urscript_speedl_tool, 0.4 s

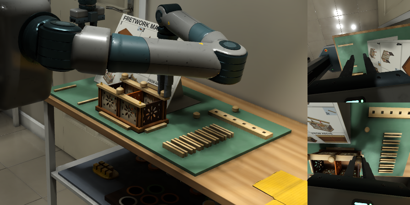R 64 619 1595, 0 100 0, 58 1 -82, 24. L -228 582 1900, 0 100 0, 74 0 67, 36. Camera 747, 2 38 92, 100 -5 0

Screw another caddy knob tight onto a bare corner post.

speedl(in_tool([0.000, 0.000, 0.000, -0.01, 0.01, 2.08]), a=5) # right
rq_move(255) # right
speedl(in_tool([0.000, 0.000, 0.000, 0.00, 0.00, 0.00]), a=5) # left
rq_move(184) # left
